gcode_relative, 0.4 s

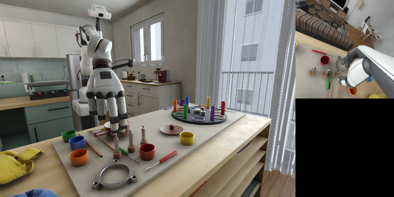R 824 -102 131, 0 1 -100, 97 -25 -1, 48, tips 21 32 177, 34 101 178, 9 101 178, -14 57 94, -30 55 85. Base. Camera 1275 -281 315, -81 56 -20, 57 82 -3

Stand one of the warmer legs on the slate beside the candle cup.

G91 G1 X0.0 Y-2.4 Z-3.4
